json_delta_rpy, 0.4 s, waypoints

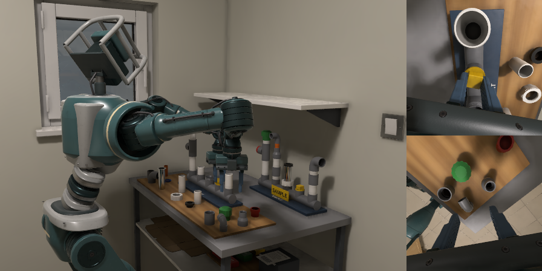R 400 -257 156, 0 1 -100, 78 -62 0, 54. L 556 1 105, 0 1 -100, -92 38 0, 24. Base. Camera -467 -1249 568, 59 79 -17, 80 -60 1

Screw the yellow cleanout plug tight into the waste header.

{"right": {"position": {"x": 0.0, "y": -0.3, "z": -0.3}}, "left": {"position": {"x": -0.6, "y": -1.3, "z": 0.0}, "rotation": {"roll": 0.0, "pitch": 0.0, "yaw": -12.0}, "grip": 0.00}}
